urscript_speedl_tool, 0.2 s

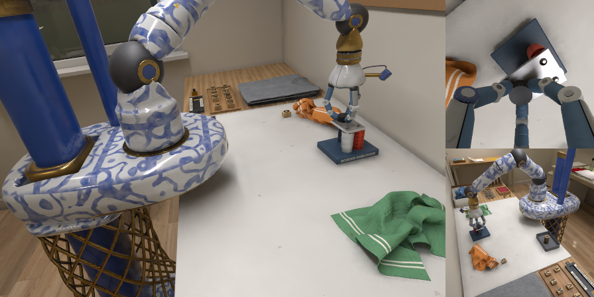R 306 356 745, 0 100 -2, -81 -1 -58, 25, tips 0 -19 145, 19 10 146, -16 13 146. Base. Camera 463, -6 49 87, 99 13 0

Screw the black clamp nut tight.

speedl(in_tool([0.000, 0.000, 0.000, 0.00, 0.00, 0.00]), a=5)
rq_move(236)
set_thumb([0.000, -0.053, 0.030])
set_index([0.100, 0.020, 0.060])
set_middle([-0.059, 0.071, 0.055])
set_base([0.000, 0.000, 0.00])
